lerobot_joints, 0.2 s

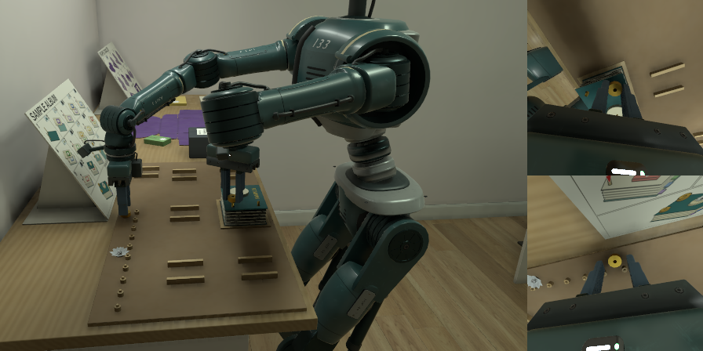R joints 81 4 -102 55 -90 74 -127, 552 -19 38, 0 0 -100, -3 -100 0, 40. L joints 84 25 -103 124 77 -80 156, 302 48 83, -1 -1 -100, 83 -56 0, 22. Torso joints 403. Base. Camera 414 1057 527, -17 -92 -36, -99 17 3
{"right_j1.pos": 81.2, "right_j2.pos": 4.3, "right_j3.pos": -102.3, "right_j4.pos": 54.8, "right_j5.pos": -89.9, "right_j6.pos": 74.2, "right_j7.pos": -127.0, "right_grip.pos": 37, "left_j1.pos": 84.1, "left_j2.pos": 25.2, "left_j3.pos": -102.5, "left_j4.pos": 123.9, "left_j5.pos": 77.3, "left_j6.pos": -80.1, "left_j7.pos": 156.1, "left_grip.pos": 20, "t1.pos": 402.9, "forward.pos": 0.0, "left.pos": 0.0, "turn_left.pos": 0.0}

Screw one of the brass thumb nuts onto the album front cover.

{"right_j1.pos": 81.2, "right_j2.pos": 4.3, "right_j3.pos": -102.3, "right_j4.pos": 54.8, "right_j5.pos": -89.9, "right_j6.pos": 74.2, "right_j7.pos": -127.0, "right_grip.pos": 37, "left_j1.pos": 83.7, "left_j2.pos": 24.9, "left_j3.pos": -102.8, "left_j4.pos": 123.7, "left_j5.pos": 76.8, "left_j6.pos": -79.9, "left_j7.pos": 156.3, "left_grip.pos": 13, "t1.pos": 402.9, "forward.pos": 0.0, "left.pos": 0.0, "turn_left.pos": 0.0}
